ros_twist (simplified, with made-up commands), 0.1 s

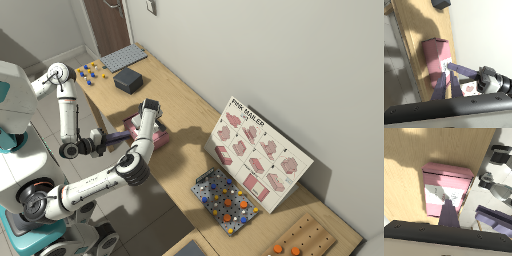R 533 -31 86, 1 42 -91, -100 2 0, 0. L 441 -36 108, 93 -2 -38, 38 -3 93, 13. Base. Camera 187 -803 1125, 39 47 -79, 77 -64 0

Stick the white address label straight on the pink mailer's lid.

right_twist: {linear: {x: -0.049, y: 0.004, z: -0.052}, angular: {x: 0.00, y: 0.00, z: 0.00}}
right_gripper: {position: 0.000}
left_twist: {linear: {x: 0.000, y: 0.000, z: 0.000}, angular: {x: 0.00, y: 0.00, z: 0.00}}
left_gripper: {position: 0.013}
cmd_vel: {linear: {x: 0.000, y: 0.000}, angular: {z: 0.00}}
